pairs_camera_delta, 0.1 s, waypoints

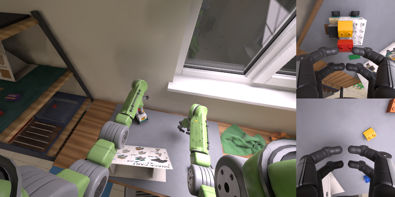R 268 228 798, 0 61 79, 90 34 -26, 10, tips 18 -13 130, 18 13 131, -18 12 130, -18 -13 130. L -93 97 838, -17 67 72, 48 69 -54, 25, tips 19 19 132, 18 -21 132, -18 -8 127, -18 8 127. Base. Camera 880, 0 -61 -79

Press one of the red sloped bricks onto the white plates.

R: position x=-1 y=+0 z=-1 rotation rx=+0.0 ry=+0.0 rz=-0.1 grip=-1 thumb thumb_x=+0 thumb_y=+0 thumb_z=+0 index index_x=+0 index_y=-1 index_z=+0 middle middle_x=+0 middle_y=+0 middle_z=+0 ring ring_x=+0 ring_y=+0 ring_z=+0 | L: position x=-1 y=+2 z=+3 rotation rx=+0.1 ry=+0.0 rz=-0.1 grip=-15 thumb thumb_x=+0 thumb_y=-10 thumb_z=-5 index index_x=-1 index_y=+14 index_z=-7 middle middle_x=+0 middle_y=+0 middle_z=+0 ring ring_x=+0 ring_y=+0 ring_z=+0 | base forward=+0 left=+0 turn_left=+0.0
